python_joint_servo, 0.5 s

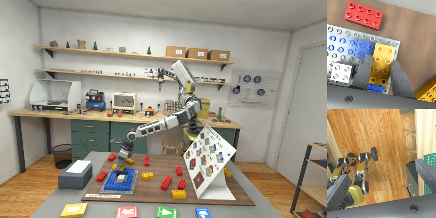R joints 9 127 20 104 -46 105 -156, 297 -358 1283, 0 0 -100, 0 -100 0, 110. L joints 75 61 -97 58 -83 49 -6, 544 506 879, 34 -1 -94, -3 -100 0, 30. Torso joints 467. Base. Camera 373 1304 1379, -8 -98 -18, -100 7 7
right.servo_j([0.155, 2.208, 0.349, 1.821, -0.802, 1.832, -2.720])
right.gripper.move(0.110)
left.servo_j([1.309, 1.068, -1.691, 1.021, -1.453, 0.857, -0.104])
left.gripper.move(0.030)
torso.move(0.467)
base.move(0.000, 0.000, 0.000)

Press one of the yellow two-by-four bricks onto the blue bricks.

right.servo_j([0.140, 2.218, 0.356, 1.815, -0.797, 1.826, -2.720])
left.servo_j([1.267, 1.035, -1.684, 0.964, -1.426, 0.829, -0.139])
left.gripper.move(0.001)
